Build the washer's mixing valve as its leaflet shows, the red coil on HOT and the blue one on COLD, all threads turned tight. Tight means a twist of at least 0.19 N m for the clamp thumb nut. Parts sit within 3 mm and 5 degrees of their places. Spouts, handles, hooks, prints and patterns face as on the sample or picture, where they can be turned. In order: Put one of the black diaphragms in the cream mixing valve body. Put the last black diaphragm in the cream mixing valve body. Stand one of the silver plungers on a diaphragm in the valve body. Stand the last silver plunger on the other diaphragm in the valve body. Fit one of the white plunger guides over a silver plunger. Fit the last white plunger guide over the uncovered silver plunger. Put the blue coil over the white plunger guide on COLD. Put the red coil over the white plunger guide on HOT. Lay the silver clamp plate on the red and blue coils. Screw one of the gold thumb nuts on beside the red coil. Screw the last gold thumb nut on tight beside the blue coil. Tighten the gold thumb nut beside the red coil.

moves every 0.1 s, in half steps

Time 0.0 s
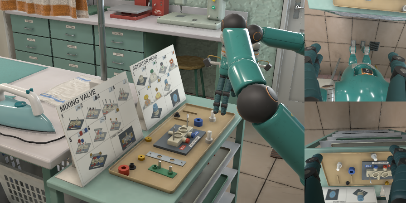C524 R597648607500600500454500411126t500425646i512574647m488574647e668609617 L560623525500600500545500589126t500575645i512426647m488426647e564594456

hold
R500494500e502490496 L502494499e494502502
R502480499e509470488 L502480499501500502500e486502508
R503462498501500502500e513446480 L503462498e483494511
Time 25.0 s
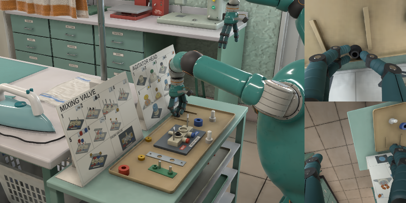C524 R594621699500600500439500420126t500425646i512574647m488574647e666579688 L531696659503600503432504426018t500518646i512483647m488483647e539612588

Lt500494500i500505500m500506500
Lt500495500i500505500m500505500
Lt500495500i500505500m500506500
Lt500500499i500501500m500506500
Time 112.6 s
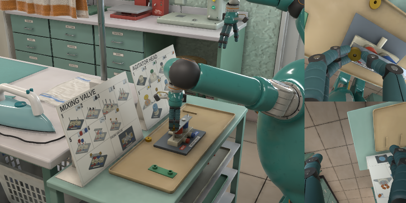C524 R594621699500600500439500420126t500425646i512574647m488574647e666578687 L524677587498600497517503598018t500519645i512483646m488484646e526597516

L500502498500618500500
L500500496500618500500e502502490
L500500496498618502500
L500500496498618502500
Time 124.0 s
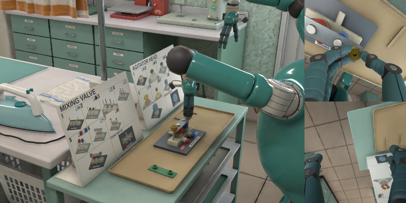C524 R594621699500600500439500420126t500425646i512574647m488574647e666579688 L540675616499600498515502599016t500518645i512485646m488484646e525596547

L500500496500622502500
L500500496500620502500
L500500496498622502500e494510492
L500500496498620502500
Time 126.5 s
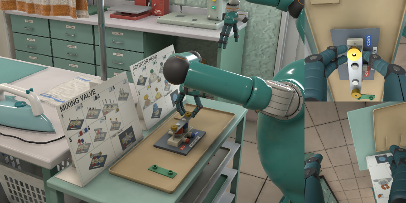C524 R594621699500600500439500420126t500425646i512574647m488574647e666578687 L540677615499600501584502445029t500523645i512477647m488477646e522604544

L502500502502382500500i500499500
L500500502500382500500i500501500
L500498504500384500500e506486508
L500500502502382498500
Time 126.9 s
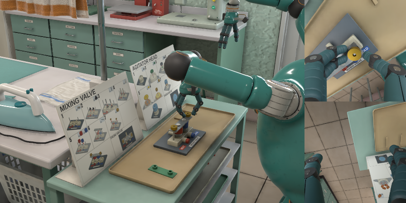C524 R594621699500600500439500420126t500425646i512574647m488574647e666579688 L540676616498600499592502539030t500524645i512477647m488477646e523601545

L500500502502384500500e506484506
L498502500500384498500
L498500502500384498500
L498498502500382500500e508484506
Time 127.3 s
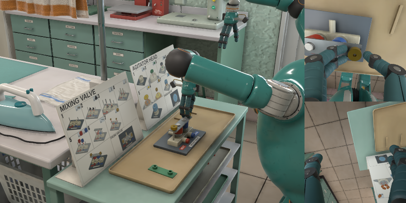C524 R594621699500600500439500420126t500425646i512574647m488574647e666579688 L540676616499600498541502591030t500524645i512477647m488477646e524598546

L500500502500382500500
L498498500502382500500
L498502498500382500500e504486500
L498500500500382500500
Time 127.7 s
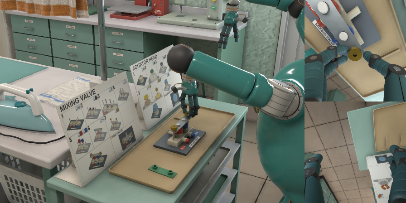C524 R594621699500600500439500420126t500425646i512574647m488574647e666578687 L540677616500600498447502585030t500524645i512477647m488477646e525595547

L498500500500382500500e508480502
L498498498502384498500
L498500498502382498500
L500502496500386498500
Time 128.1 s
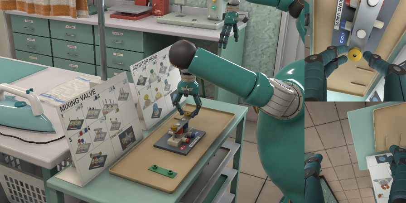C524 R594621699500600500439500420126t500425646i512574647m488574647e666579688 L539677616502600499401502515030t500524645i512477647m488477646e527592547

L500500498500404500500e510480502
L500500500500426500500
L502498500500458500500
hold
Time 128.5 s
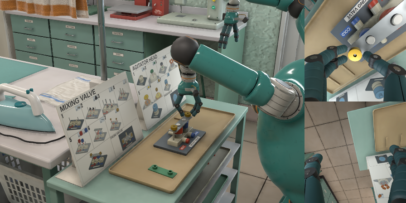C524 R594621699500600500439500420126t500425646i512574647m488574647e666578687 L540676616502600500405502470030t500524645i512477647m488477646e528589547

L500500500500498500500
hold
Lt500497500i500504500m500503500
L498500500500504498500t500496500i500505500m500504500
L496500500500514498500t500496500i500505500
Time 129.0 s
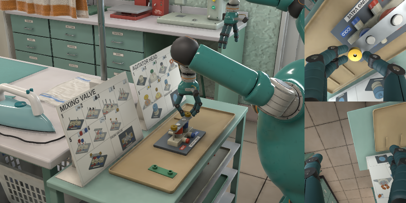C524 R594621699500600500439500420126t500425646i512574647m488574647e666578687 L540676616503600500404503471026t500522645i512479647m488479646e528589547

L496500500500544500500t500496500i500505500m500504500
L500500500500574500500t500496500i500503500m500504500
L500500500498594500500t500498499i500503499m500501500
L500500500498606502500t500486494i500511495m500510496
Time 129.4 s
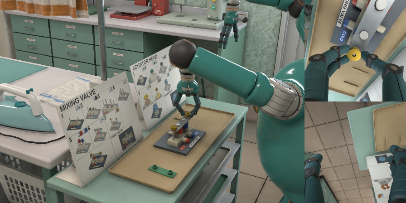C524 R594621699500600500439500420126t500425646i512574647m488574647e666578687 L539676616503600499400503509020t500519645i512482647m488481646e527592547

L500500500500610502500t500476487i500520491m500518492e496512504
L500500500500610500500t500474486i500520491m500520491
L502498500500610500500t500474486i500520491m500521491
L502498500500612502500t500473485i500521491m500522490
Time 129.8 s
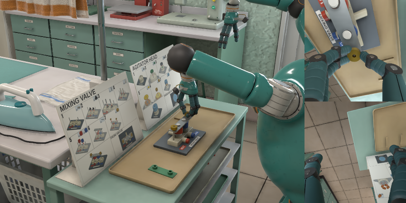C524 R594621699500600500439500420126t500425646i512574647m488574647e666578687 L539677616501600497446503584016t500517644i512485645m488483645e525595547

L502498498500612502500t500472485m500523490e496508500
L502498498500612500500
L500498498498612500500
L500498496498610502500e496508494
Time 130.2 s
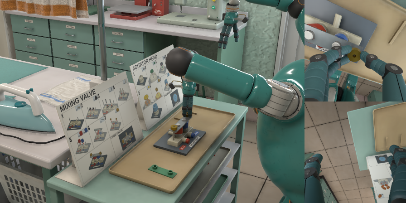C524 R594621700500600500439500420126t500425646i512574647m488574647e666579688 L540677616499600497515503599015t500517644i512486645m488483645e524598547

L500498496500610502500
L498498496500610500500
L498498496500610500500t500473486i500519491m500521491e496508490
L498498496500610502500
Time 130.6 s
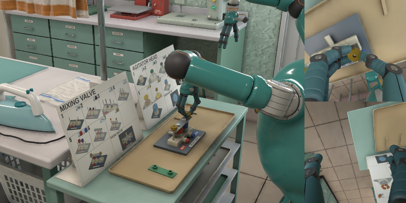C524 R594621700500600500439500420126t500425646i512574647m488574647e666579688 L540677616497600499588503548015t500517644i512486645m488483645e523600546

L496498496500610502500
L496498496498610502500
L494498496498610502500e496508488
L494498496500612500500
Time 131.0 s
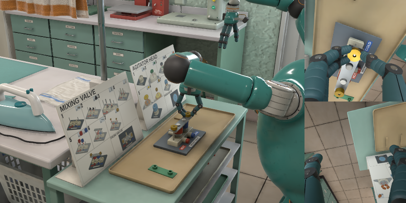C524 R594621699500600500439500420126t500425646i512574647m488574647e666579688 L540677616497600501595503469015t500517644i512486645m488483645e522603544

L494498496500610500500
L494500498500608502500t500474486i500518492m500520491e496508492
L494498498500594502500
L494498498500572502500
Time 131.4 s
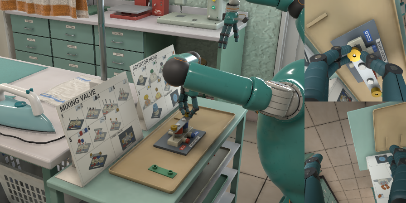C524 R594621699500600500439500420126t500425646i512574647m488574647e666579688 L540677616500600503547503412015t500517644i512485646m488483645e521605542

L494498500500540500500
L494498500500514500500
hold
hold
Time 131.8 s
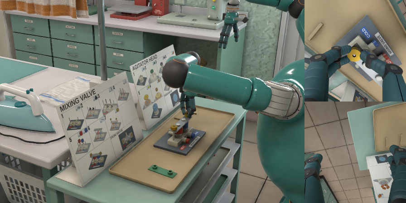C524 R594621699500600500439500420126t500425646i512574647m488574647e666579688 L540677616500600503529503404015t500517644i512485646m488483645e521606542

L496498500498494502500t500486494i500510496m500511496
L498498500498490502500t500499500i500501500m500501500
L498498500500480500500t500502500i500499500m500499500
L498500498500464500500t500502500i500497500m500498500
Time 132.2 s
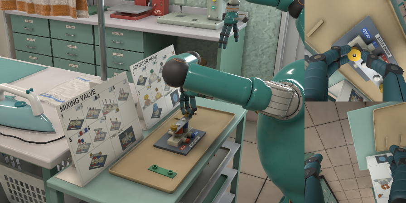C524 R594621699500600500439500420126t500425646i512574647m488574647e666579688 L540677616500600502539502408020t500519644i512483646m488481646e521606543

L500500498500434500500t500502500i500497500m500498500
L500500500500406500500e506486506
L500500502500388498500t500501500
L500500502502384498500
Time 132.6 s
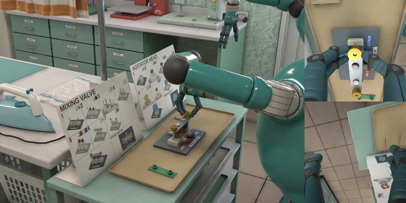C524 R594621699500600500439500420126t500425646i512574647m488574647e666578687 L540677616499600501589502455023t500521644i512481646m488480646e522603544

L502502502502382498500e504486508
L502498504500384500500
L502498504500382500500i500498500
L500498502502382500500e506486506
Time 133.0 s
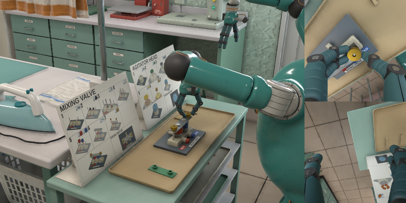C524 R594621699500600500439500420126t500425646i512574647m488574647e666579688 L540677616498600500592502538024t500521644i512480646m488480646e523601545

L498500502502384500500i500498500
L498500502500382498500t500502500i500498500m500498500
L500502502500382498500t500503500e506486506
L498500500500384500500t500503501i500498500
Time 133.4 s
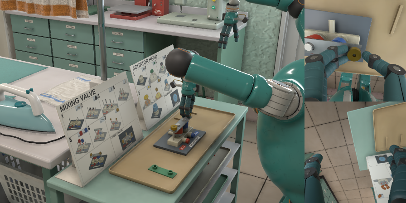C524 R594621699500600500439500420126t500425646i512574647m488574647e666579687 L540677616499600498531502595027t500523644i512478646m488478646e524598547

L498498500500382500500
L498500500500382500500m500499501e506484504
L498500500502384500500
L498500500502384500500
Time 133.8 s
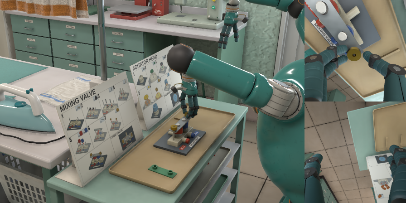C524 R594621699500600500439500420126t500425646i512574647m488574647e666579688 L540677616500600498447502585030t500524645i512477646m488477647e525595547

L498500498500382498500
L500500498500382498500e508480500
L500500498500384500500
L500498498500386500500
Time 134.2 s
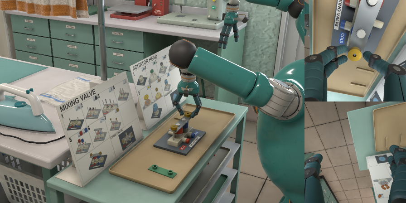C524 R594621699500600500439500420126t500425646i512574647m488574647e666579688 L539677616502600499401502515030t500524645i512477646m488477647e527591547

L500500498500404500500
L500500498502426500500
L500500500500458500500
L500500500
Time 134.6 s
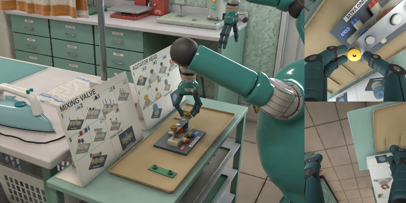C524 R594621699500600500439500420126t500425646i512574647m488574647e666579688 L539677616502600500405501470030t500524645i512477646m488477647e528589547

L500500500500498500500
L500500500
hold
Lt500496500i500503500m500505499
L500500500500504498500i500504500
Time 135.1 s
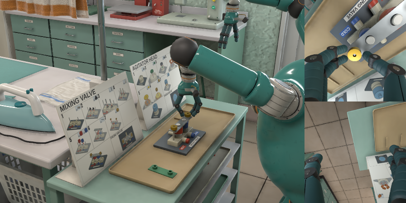C524 R594621699500600500439500420126t500425646i512574647m488574647e666579688 L539677616502600500404502470027t500522645i512478646m488479647e528589547

L498500500500514496500t500496500m500505500
L498500500500544498500t500496500i500504500m500504500e498504500
L500500502500574500500t500499500i500501500m500500501
L500500502498594500500t500489496i500508498m500508497
